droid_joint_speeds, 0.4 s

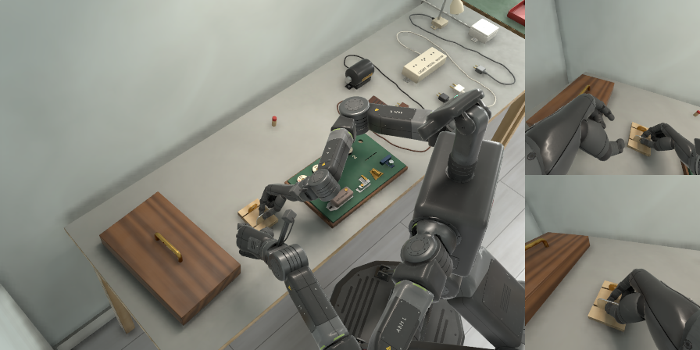R joints 82 7 -88 102 24 -86 132, 511 129 48, 25 52 -82, 91 -42 0, 0, tips 15 41 124, 16 54 125, 6 43 71, -10 40 63, -21 39 57. L joints 60 85 -44 124 84 -43 68, 479 263 184, 15 -69 -71, -98 -21 0, 24, tips 16 -20 124, 15 -74 125, 6 -43 74, -10 -40 66, -22 -39 60. Torso joints 191. Base. Camera 191 958 1406, 23 -56 -80, -91 -41 3

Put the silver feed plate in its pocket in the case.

[0.02, 0.00, 0.04, 0.02, 0.03, -0.04, -0.02, 1.00, 0.000, 0.000, 0.000, 0.000, 0.000, 0.000, 0.000, 0.000, -0.007, 0.000, 0.000, -0.007, -0.001, 0.000, -0.005, 0.00, 0.00, 0.00, 0.00, 0.00, 0.00, 0.00, 0.75, 0.000, 0.000, 0.000, 0.000, 0.000, 0.000, 0.000, 0.000, 0.000, 0.000, 0.000, 0.000, 0.000, 0.000, 0.000, 0.000, 0.000, 0.000, 0.000]
